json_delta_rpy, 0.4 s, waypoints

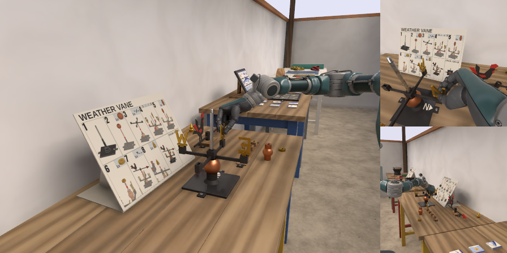R 558 75 150, -13 59 -80, 96 26 4, 0, tips 15 39 124, 24 53 125, 6 54 125, -10 43 56, -22 42 51. Base. Camera -1 791 429, 68 -67 -28, -71 -71 -2

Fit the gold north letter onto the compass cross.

{"arm": {"position": {"x": -0.7, "y": 0.1, "z": -5.7}, "thumb": {"thumb_x": 1.1, "thumb_y": 12.2, "thumb_z": -4.0}, "index": {"index_x": -2.3, "index_y": -6.5, "index_z": -2.0}, "middle": {"middle_x": -0.6, "middle_y": -6.8, "middle_z": -3.2}, "ring": {"ring_x": -0.1, "ring_y": 0.2, "ring_z": -0.1}, "little": {"little_x": 0.4, "little_y": 0.0, "little_z": -0.1}}}
